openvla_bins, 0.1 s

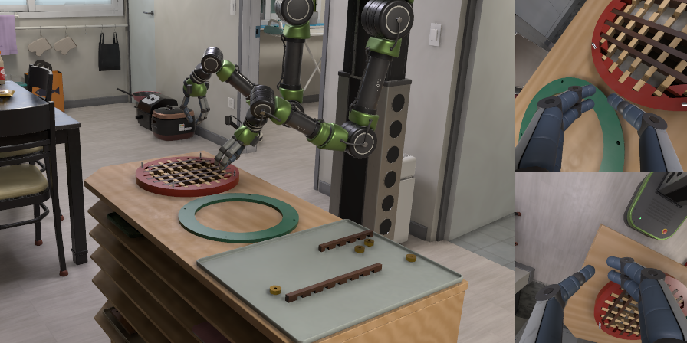R -232 -193 2282, -3 95 31, 91 16 -38, 17, tips 0 -17 145, 12 16 146, -12 16 146. L -106 -23 1884, -63 77 12, 28 9 96, 17, tips 0 18 145, 12 -16 147, -12 -17 146. Base. Camera 1527, 3 -95 -32

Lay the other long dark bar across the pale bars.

128 128 128 128 128 128 35 128 128 128 128 128 128 128 128 128 141 134 110 104 137 130 35 128 128 128 128 128 128 128 128 128 128 128 128
